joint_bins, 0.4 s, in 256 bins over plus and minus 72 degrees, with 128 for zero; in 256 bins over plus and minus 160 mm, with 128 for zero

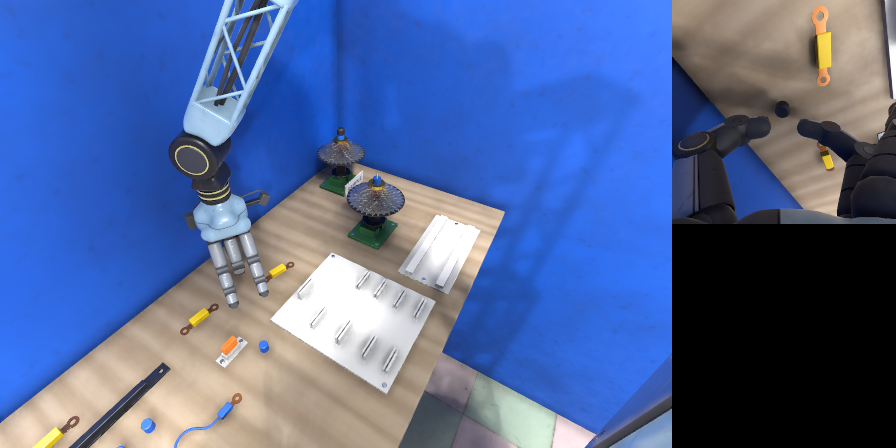R joints 1 84 28 77 -56 33 -121, 752 209 38, 0 1 -100, -100 9 0, 30, tips 0 -28 158, 30 125 157, 0 26 160, -30 124 157. Torso joints 855. Camera 184 282 597, 64 -39 -66, -53 -85 -1

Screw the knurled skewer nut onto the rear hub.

127 133 127 123 128 128 127 52 128 128 128 128 128 128 128 128 128 128 128 128 128
